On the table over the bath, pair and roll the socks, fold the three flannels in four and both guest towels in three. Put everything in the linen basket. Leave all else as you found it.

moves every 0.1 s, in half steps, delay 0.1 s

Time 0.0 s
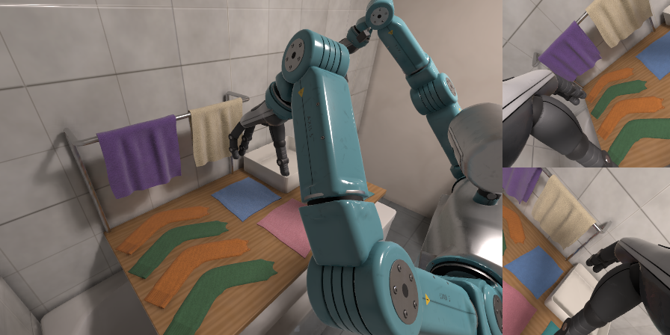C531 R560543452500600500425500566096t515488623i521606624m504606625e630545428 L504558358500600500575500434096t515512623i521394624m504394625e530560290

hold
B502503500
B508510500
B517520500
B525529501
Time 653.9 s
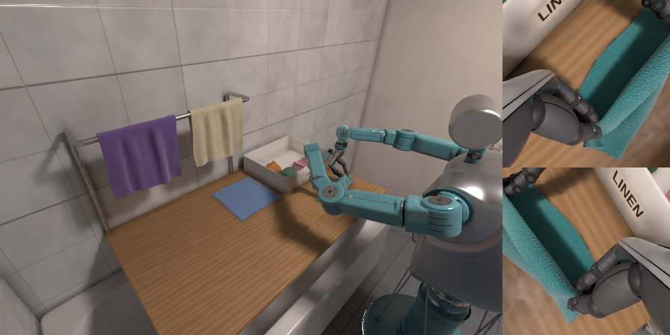C531 R617673521550574455427564525006t516530626i521549625m504552625e680622518 L586673487556567451534428440000t515464626i522448626m504449625e571635424

R503500500497500497500 L499500499499500499500
R504502496495500494500 L497502500497500497500
R507504493492500491500 L497502503496500496500
R510506491489500488500 L497502503495500494500
R512508489488500487500 L497504503495500494500
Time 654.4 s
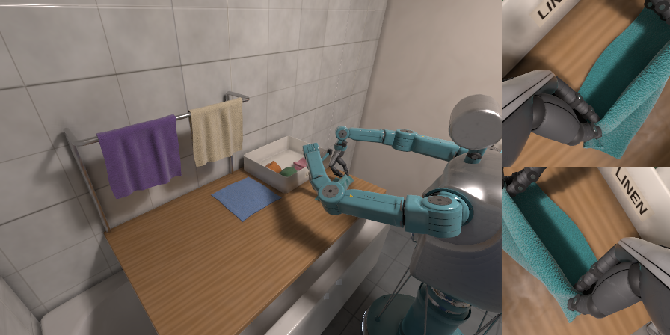C531 R618673520553570452431568522006t516530626i521549625m504551625e677622515 L586673487558564450532425442000t515464626i522448626m504449625e572635425

R511506488488500487500 L496504501495500494500
R508504491491500490500
R505502493493500493500 L499500501499500499500
L499500501499500499500
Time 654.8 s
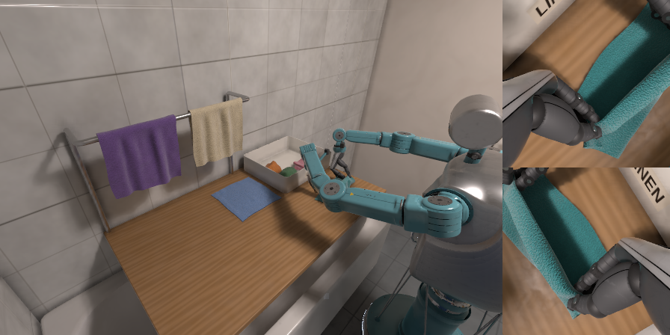C531 R620674518559561447437576517005t516530626i521549625m504551625e673623512 L586674487560561448530423444000t515464626i522448626m504449625e573634427

hold
hold
R498498504504500504500
R495494507508500509500t499510497i500500499m500502500
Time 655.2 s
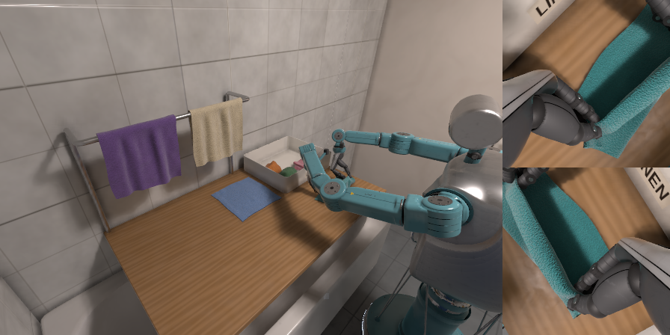C531 R620674518559560446437576516005t516530626i521549625m504551625e673623512 L586674487561560448529422445000t515464626i522448626m504449625e573634428

R495492507509500510500t499501498i501514502m500511500
R494492505509500510500t499495499i501519502m500515500
R494494505509500510500t499494499i500519500m500515500
R496494504509500510500i500513497m500509500
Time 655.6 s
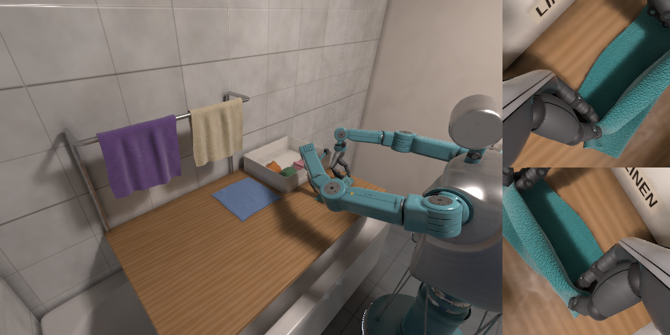C531 R619673519554568451432570521020t515528625i521562628m504564625e678622517 L586674487561560448529422445000t515464626i522448626m504449625e573634428

R497496503i500505498
hold
Ri500499500
Rm500499500
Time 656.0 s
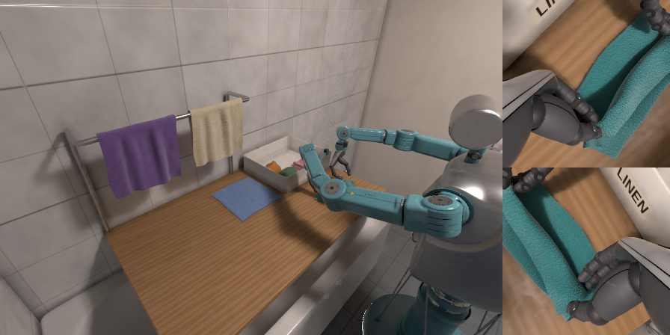C531 R618673520552572453429566524031t515524624i521570625m504570625e680622518 L586674487561560448529422444000t515464626i522448626m504449625e573634428

hold
hold
R495494507503498506500e507488505
R492486512506496513500
R489480521512494519500 L500500500
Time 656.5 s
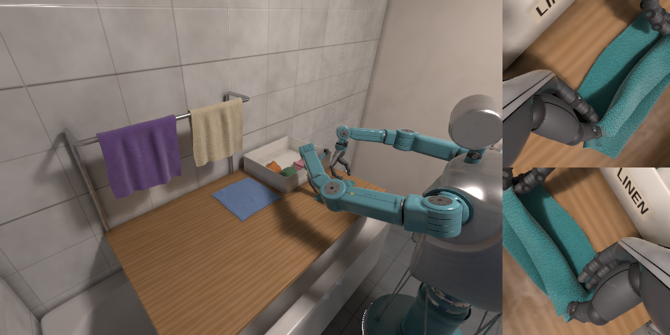C531 R618672521550574455427564524030t515524624i521570625m504569625e681620519 L586674487561560448529422444000t515464626i522448626m504449625e573634428

R487478522514494522500
R489476523516494526500
R493476522516492526500
R502480517514488525500
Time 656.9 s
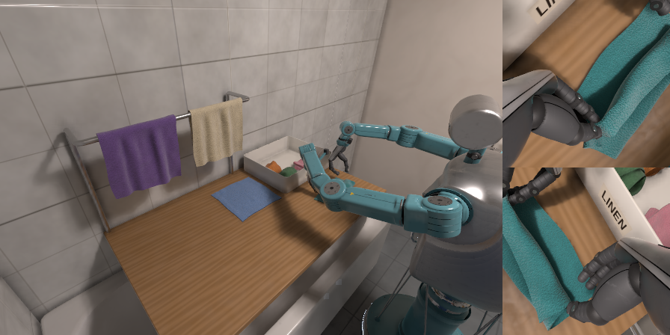C531 R615667526538586465416548526030t515524624i521569625m504569625e689618523 L586674487561560448529422444000t515464626i522448626m504449625e573634428

R508484512511484525500
R509486510507480523500
R511488509506476519500
R511490506505472517500
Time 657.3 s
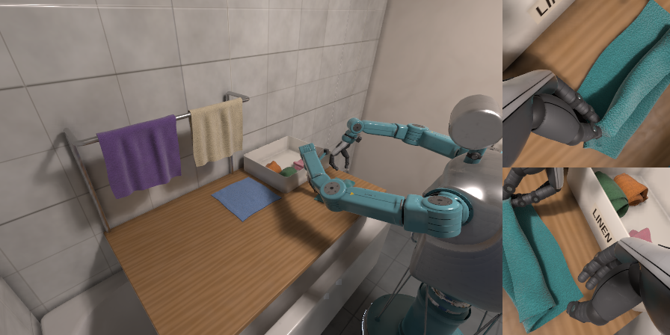C531 R616664529526594477406530518030t515524624i521569625m504569625e698619527 L586674487561560448529422444000t515464626i522448626m504449625e573634428

R514490506505472517500
R517490507503474516500
R518492502503472516500
R520494501505472517500
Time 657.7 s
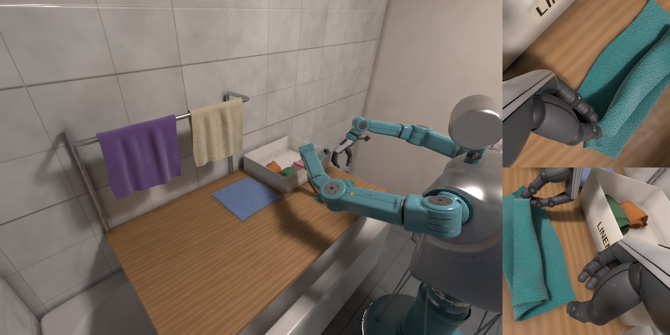C531 R619662531518597485402518499030t515524624i521569625m504569625e704622529 L586674487561560448529422444000t515464626i522448626m504449625e573634428

R523494501505474517500
R526496499503476516500
R524498497502478514500
R519498497501484510500e525502504
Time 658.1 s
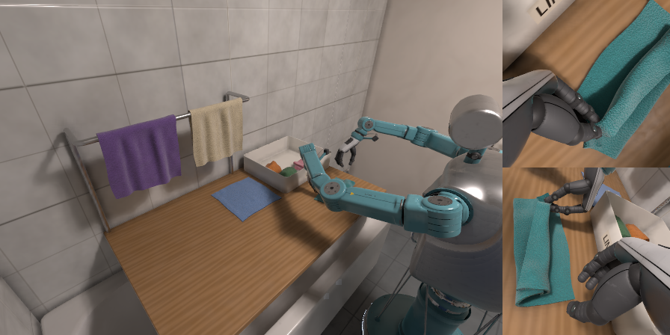C531 R623661531508599491402506480030t515524624i521569625m504569625e712625530 L586674487561560448529422444000t515464626i522448626m504449625e573634428

R513500496501488507500
hold
hold
hold
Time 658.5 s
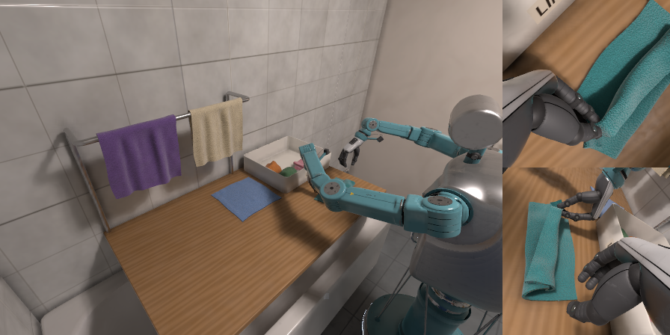C531 R625661530504600492404502473030t515524624i521569625m504569625e715625530 L586674487561560448529422444000t515464626i522448626m504449625e573634428

R500500500
L499498501501500501500t501488496i499505498m501501499
L497496503504500504500t500498498i500496500m500493500
L496494504507500507500t500508499i500484501m500485501
L496494504508500509500t500512499i500482500m500484500
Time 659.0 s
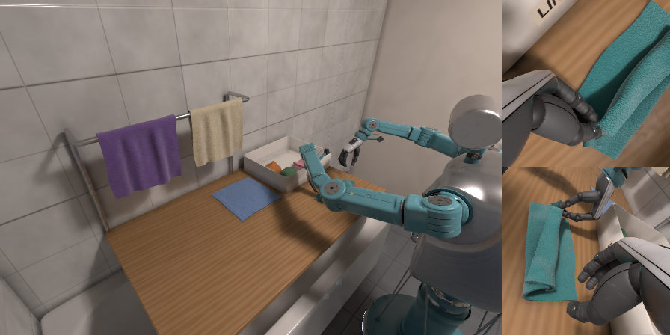C531 R625661530504600492404502473030t515524624i521569625m504569625e715625530 L585673488559562449531424443003t515463625i522445626m504445625e573634427

L496494504508500509500t500512500i499487499m500489500
L496494504507500507500i500495499
L496496504505500506500
Lt500501500
